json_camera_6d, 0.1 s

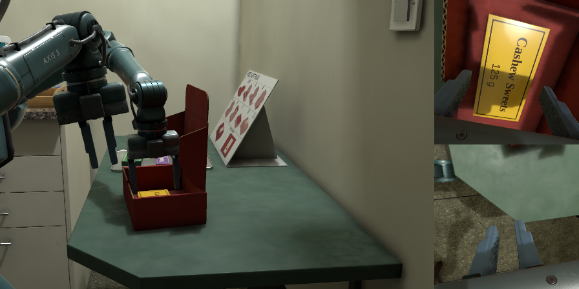R -191 24 773, 14 95 27, 95 -21 24, 21. L -139 94 1042, 3 97 24, 96 -10 27, 85. Base. Camera 1185, 1 -97 -23
{"right": {"position": [-0.191, 0.024, 0.773], "rotation": [-0.283, -0.222, 0.933, 0.949, -0.208, 0.238], "gripper": 0.021}, "left": {"position": [-0.139, 0.094, 1.042], "rotation": [-0.284, -0.224, 0.932, 0.958, -0.100, 0.268], "gripper": 0.085}, "base": [0.000, 0.000, 0.000]}

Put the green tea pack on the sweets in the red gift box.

{"right": {"position": [-0.192, 0.024, 0.773], "rotation": [-0.283, -0.222, 0.933, 0.949, -0.209, 0.238], "gripper": 0.021}, "left": {"position": [-0.147, 0.049, 1.032], "rotation": [-0.284, -0.230, 0.931, 0.955, -0.151, 0.255], "gripper": 0.085}, "base": [0.000, 0.000, 0.000]}
